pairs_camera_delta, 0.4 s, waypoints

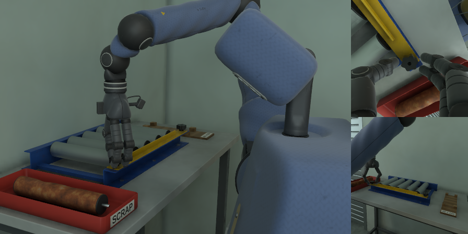R -163 107 1052, -3 98 21, 46 20 -86, 44, tips 0 -34 177, 15 33 178, -15 33 178. Base. Camera 416, 3 -98 -21

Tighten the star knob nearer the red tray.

position x=+0 y=+0 z=+0 rotation rx=+1.3 ry=-42.7 rz=-8.8 grip=+1 thumb thumb_x=+0 thumb_y=+0 thumb_z=+0 index index_x=+0 index_y=+0 index_z=+0 middle middle_x=+0 middle_y=+0 middle_z=+0 | base forward=+0 left=+0 turn_left=+0.0
